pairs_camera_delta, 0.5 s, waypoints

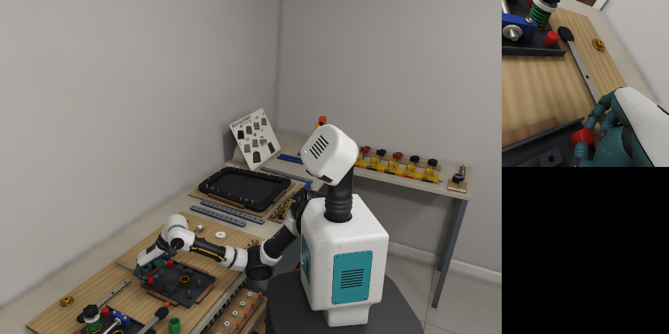R -355 396 1360, -1 91 42, -98 7 -19, 8, tips 19 30 107, 18 62 109, 7 45 63, -10 44 55, -23 42 51. Base. Camera 1773, 2 -91 -42

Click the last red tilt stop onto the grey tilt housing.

position x=+0 y=+7 z=+3 rotation rx=+0.0 ry=+0.0 rz=-0.1 grip=-8 thumb thumb_x=+1 thumb_y=+12 thumb_z=-6 index index_x=+3 index_y=-15 index_z=-9 middle middle_x=+0 middle_y=+0 middle_z=-1 ring ring_x=+0 ring_y=+0 ring_z=+0 little little_x=+0 little_y=+0 little_z=+0 | base forward=+0 left=+0 turn_left=+0.0
